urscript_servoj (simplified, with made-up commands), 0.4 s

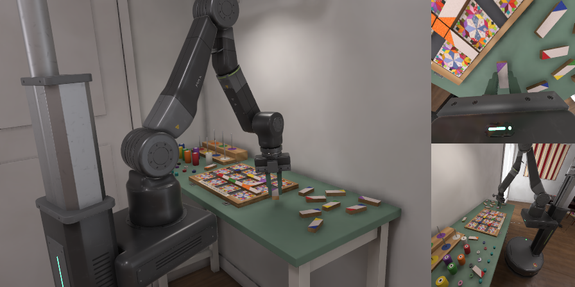R joints 10 41 110 -6 26 -38, 433 -144 50, 3 -5 -100, 54 -84 6, 21. Torso joints 475. Base. Camera -456 -707 478, 72 66 -24, 66 -75 -6
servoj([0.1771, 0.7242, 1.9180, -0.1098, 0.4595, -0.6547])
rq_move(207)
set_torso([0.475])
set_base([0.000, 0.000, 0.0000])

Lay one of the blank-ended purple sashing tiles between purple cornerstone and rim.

servoj([0.0271, 0.7816, 1.7534, -0.0714, 0.5160, -1.1161])
rq_move(255)
set_base([0.000, 0.000, -0.0002])
